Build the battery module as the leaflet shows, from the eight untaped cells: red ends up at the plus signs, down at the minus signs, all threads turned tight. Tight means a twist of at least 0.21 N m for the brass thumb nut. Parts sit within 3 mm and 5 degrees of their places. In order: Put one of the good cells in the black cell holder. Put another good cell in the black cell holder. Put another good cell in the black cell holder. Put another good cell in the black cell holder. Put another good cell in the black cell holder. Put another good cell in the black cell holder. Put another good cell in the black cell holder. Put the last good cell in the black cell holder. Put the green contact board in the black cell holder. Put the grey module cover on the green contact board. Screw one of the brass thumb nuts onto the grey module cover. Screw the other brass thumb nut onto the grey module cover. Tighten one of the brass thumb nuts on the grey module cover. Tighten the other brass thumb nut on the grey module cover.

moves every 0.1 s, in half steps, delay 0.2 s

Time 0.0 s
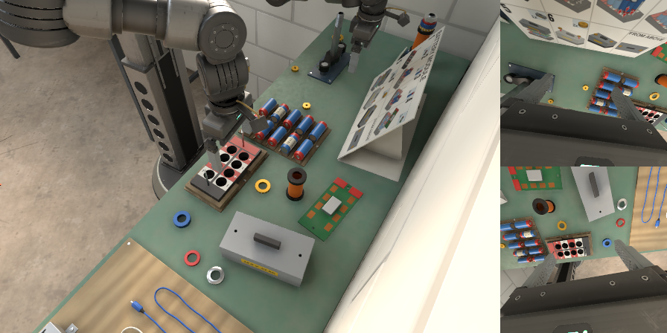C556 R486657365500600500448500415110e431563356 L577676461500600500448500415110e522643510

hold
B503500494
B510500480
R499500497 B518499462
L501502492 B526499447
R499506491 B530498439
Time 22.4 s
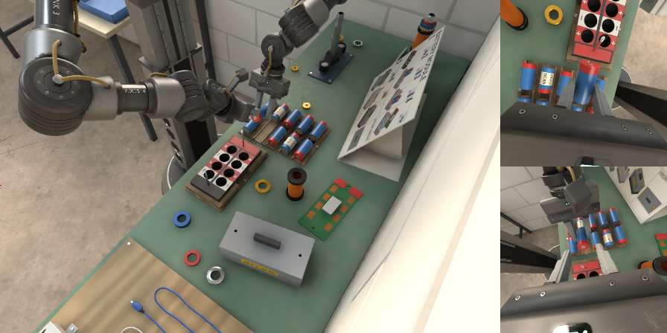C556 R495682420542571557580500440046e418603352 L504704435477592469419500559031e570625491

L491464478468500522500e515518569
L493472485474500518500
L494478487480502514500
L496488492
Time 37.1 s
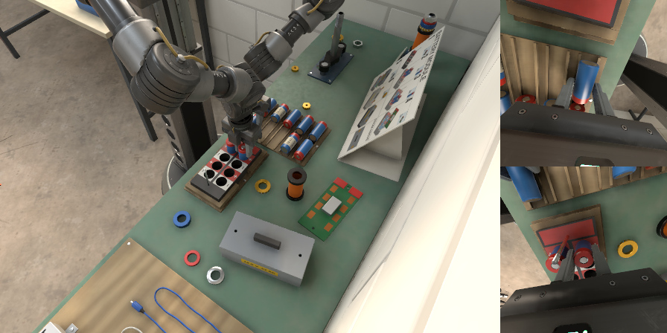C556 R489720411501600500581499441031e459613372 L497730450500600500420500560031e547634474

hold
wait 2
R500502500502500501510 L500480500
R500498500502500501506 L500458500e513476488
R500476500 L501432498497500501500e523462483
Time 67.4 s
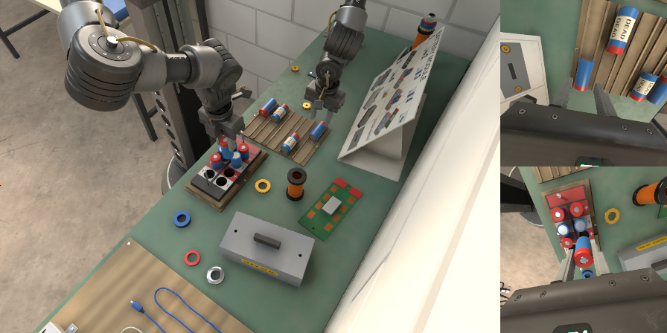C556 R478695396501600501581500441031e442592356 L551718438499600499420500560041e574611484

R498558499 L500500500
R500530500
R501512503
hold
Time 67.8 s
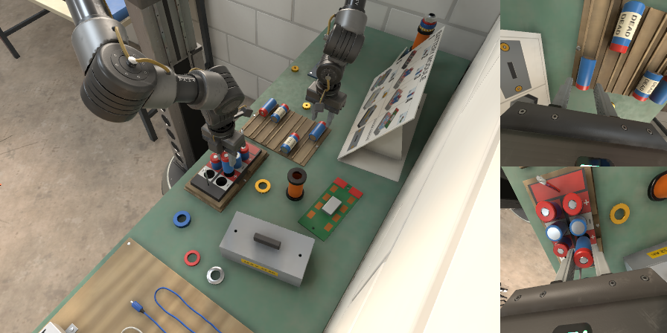C556 R477710395500600500581500441031e443602359 L551718438500600500420500560041e572611482

hold
hold
R499510502 L499516504
R500520504 L498532506500498500500
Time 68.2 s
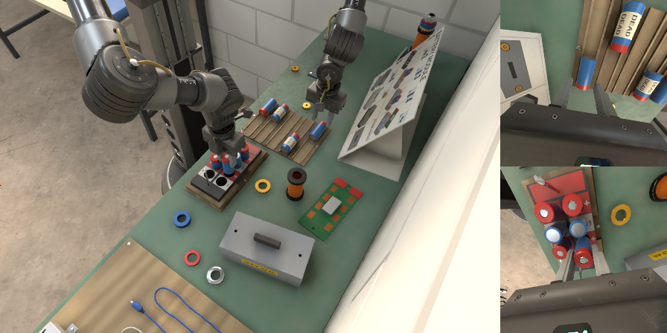C556 R477710396500600500581500441031e443604360 L552718438500600500420500560041e572611482

R500526504 L498540506
R501526503 L499538502
R500532500 L499536502
R499536502 L499532502
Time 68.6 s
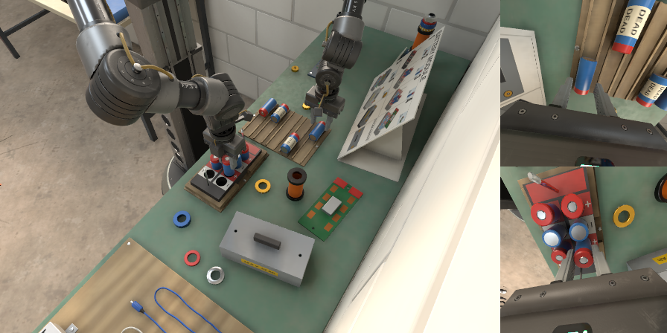C556 R477714396500600500581500441031e443606361 L551724439500600500419500559041e571615482

R501524503 L500518500
hold
hold
L502500501500500500460
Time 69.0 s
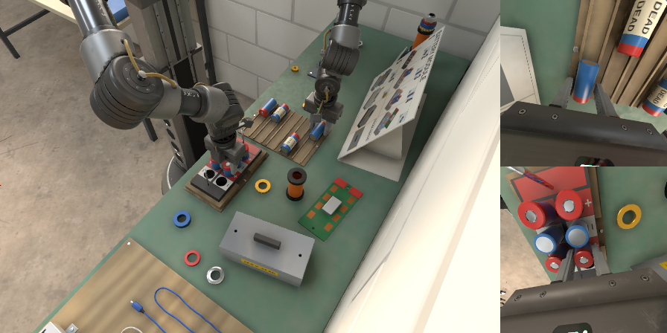C556 R477720396500600500581500441031e443611362 L551729439500600500419500559041e568619482

hold
L500500500
hold
hold
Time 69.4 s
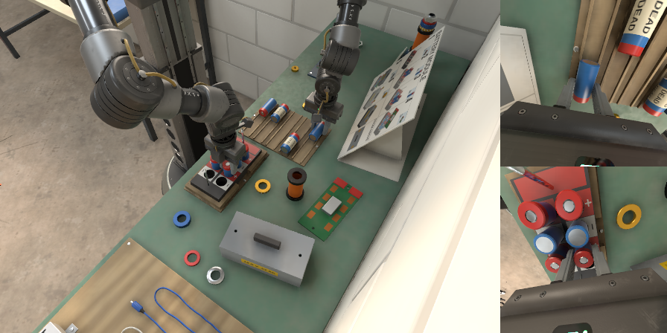C556 R477720396500600500581500441031e443611363 L551729439500600500419500559031e568619482

hold
R501502503501500498510 L500480500
R501498503501500498506 L500458500
R501474503 L496432499497500501500e531454507
R500446500 L484418498494500504500e536446511
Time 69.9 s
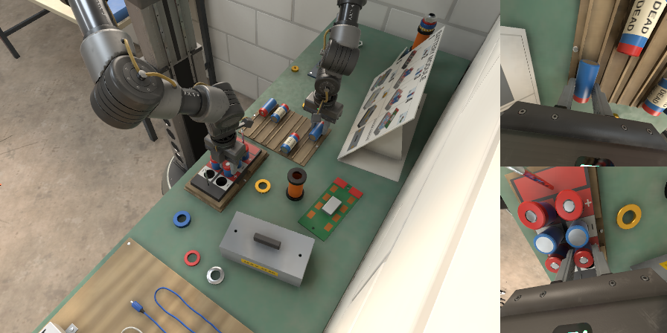C556 R477720396500600500581500441031e443611362 L551728439500600500419500559031e568619482

R500416500 L456424492485500512500
R500404504503500499509e498434478 L428444486476500519500
R513410518514500492500e480438473 L413458482470500523500
R522430532523500483500e459460474 L409462481467502526500
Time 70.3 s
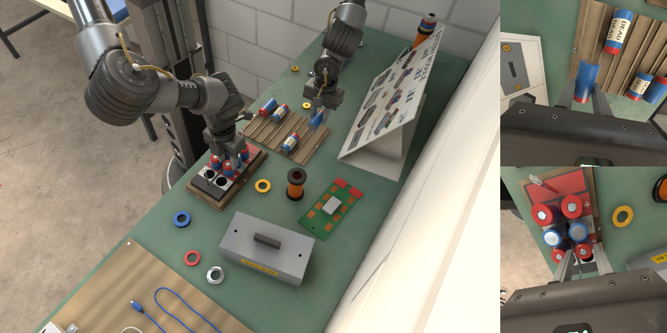C556 R478711396501600500581499441037e443605360 L547714438497600495419500559031e575610485

R530452541532500478500 L411466482467502526500
R531464543532500476500 L411464482468500524500
R531470543534502477500 L411464482468500524500
R531470543534502477500 L411464482468500524500
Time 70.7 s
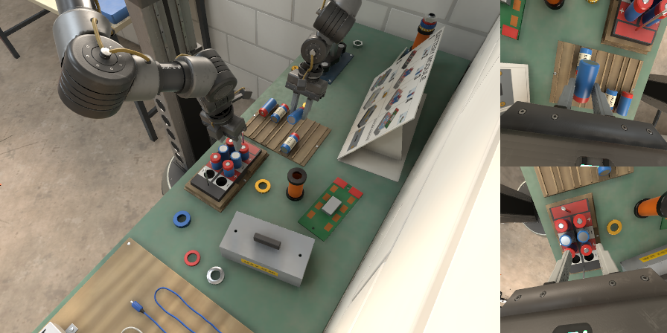C556 R482695402511598514581499441046e436596355 L529706435481595474420500560031e579612495

R531470543532500476500 L413464482468500524500e494542540
R531468543533500474500 L420466485470502523500e489542534
R529468543533500474500 L434472488474502518500e489538530
R528470540532500478500 L454480491482500515500
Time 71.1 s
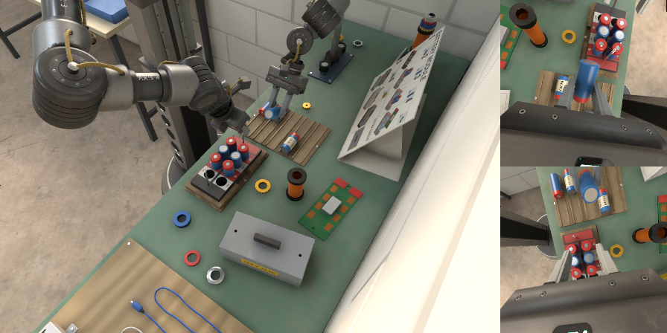C556 R489688412528588538581500441046e422600352 L509698430464580452420500559031e578622505

R522476532526500482500 L474488495
R518482521518502485500 L490494498495500502500
R508490512510502491500 L498498499497500501500
R504494508
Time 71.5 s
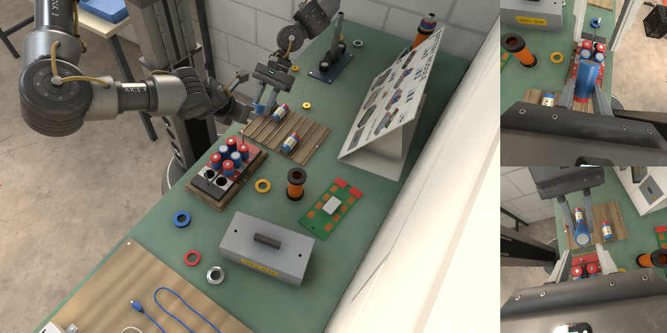C556 R493683419539575553580500441046e418604353 L501694429458572444420500560031e577626507

R501498503 L500500500
R500500500502500501500
R500500500
hold
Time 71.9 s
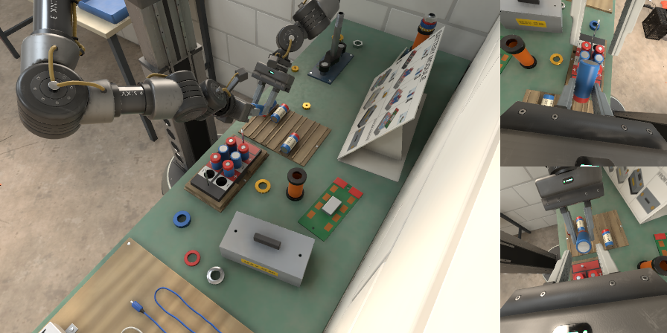C556 R495682420543571556580499440046e416606353 L501694428458571443420500560031e577626508

hold
R510518514
R518534526
R522540532e537528516
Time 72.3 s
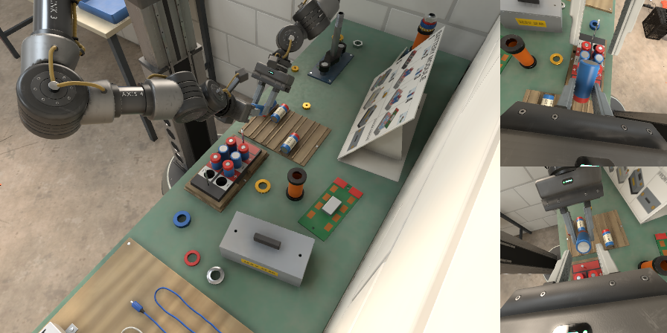C556 R495682420542571557580500440046e416606353 L501694428458571444420500560031e577626508

R522534527
R513522518
R504508508
hold
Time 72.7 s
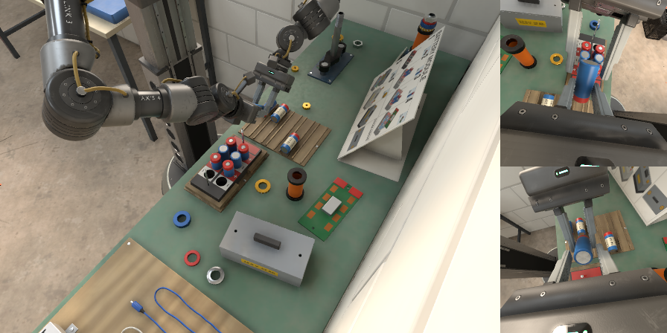C556 R499689426542571557580500440046e422611356 L501694428458571444420500560031e577626508

R498498499498500499460
R500500500498500499460
R500500500500500500460
R500500500500500500469
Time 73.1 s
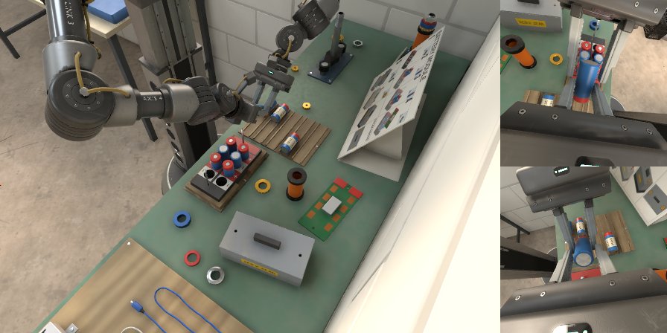C556 R499690426543571556580500440035e423612357 L501694428458571444420500560031e577626508

R500500500 L500498500500500500510
hold
hold
hold
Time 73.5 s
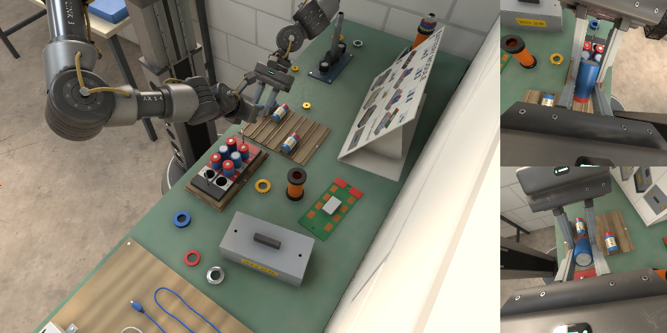C556 R499690426543571556580500440031e423612356 L501694428458571444420500560035e577626508

R498496499 L502498505
R490486488499500502500 L513480518
R477476475497500503500 L522466534501500498500
R464480465488500508500 L524484551512500490500
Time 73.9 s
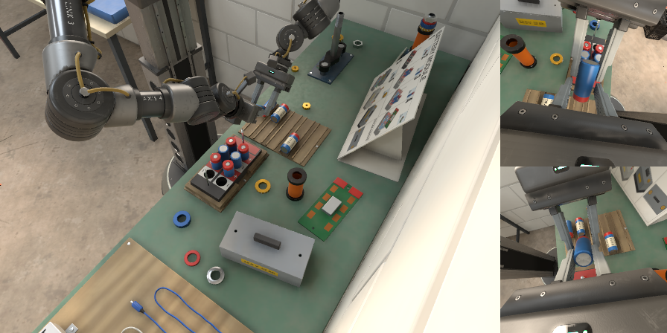C556 R499690426542571556580500440031e423612356 L501694429458571444420500560041e577626508

R453494461479498516500 L517518562524500481500
R446502456473498522500 L512544560532500478500
R443504453470500523500 L509556557532500476500e490486441
R443504451468500522500e519452490 L508560554534500477500
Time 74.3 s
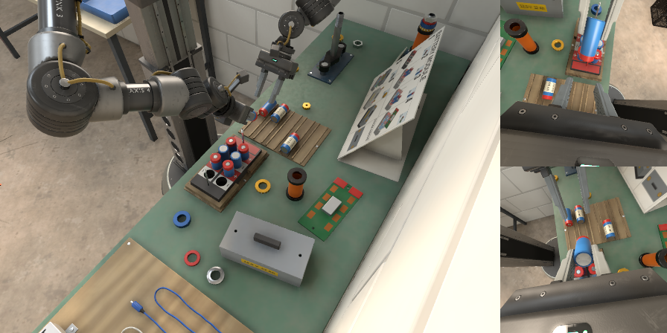C556 R490687418534582546580500441031e420603353 L506694441466582454420500560041e581620509

R441504452470500523500 L508558554535500475500
R441504452470498523500 L506558558535500475500
R440504454470498523500 L506556558533500474500
R441502452468500524500 L507556556533500474500
